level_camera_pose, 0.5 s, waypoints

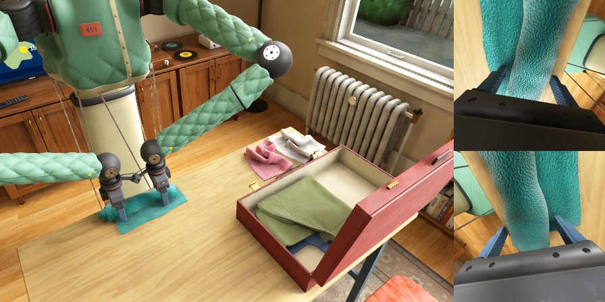R -381 918 796, 0 100 0, 49 0 -87, 94. L -244 918 871, 0 100 0, -48 0 88, 87. Base. Camera 939, 0 63 78, 100 -1 0
R405730449500600500549500413094 L439730468500600500452500588087 B500500500

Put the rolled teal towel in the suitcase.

R405730449500600500549500413091
